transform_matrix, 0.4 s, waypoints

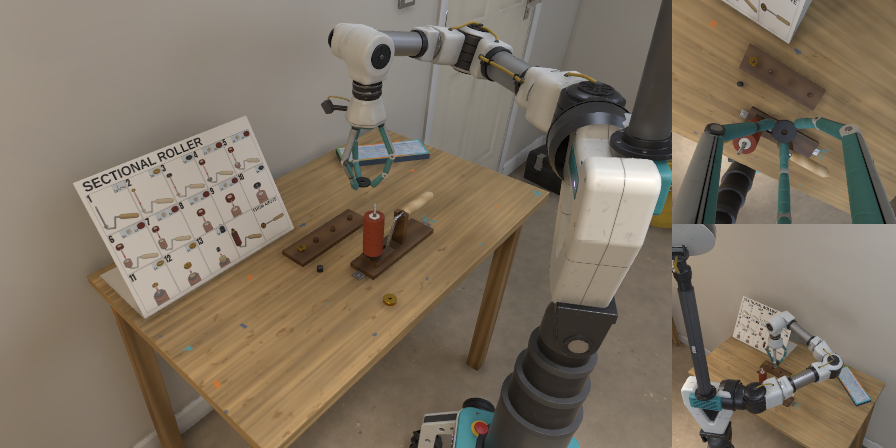R 459 -219 957, 1 -1 -100, -43 -90 0, 35, tips 0 -23 199, 21 12 199, -21 12 199. Base. Camera 240 731 1555, 23 -77 -59, -96 -29 1
matrix: 0.900 -0.435 0.006 0.459 -0.435 -0.901 -0.005 -0.219 0.008 0.002 -1.000 0.957; gripper: 0.035; thumb: 0.000 -0.023 0.199; index: 0.021 0.012 0.199; middle: -0.021 0.012 0.199
base: 0.000 0.000 0.000

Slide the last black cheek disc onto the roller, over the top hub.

matrix: 0.901 -0.435 0.000 0.425 -0.435 -0.901 -0.005 -0.167 0.002 0.005 -1.000 1.023; gripper: 0.020; thumb: 0.000 -0.021 0.199; index: 0.018 0.011 0.199; middle: -0.018 0.011 0.199
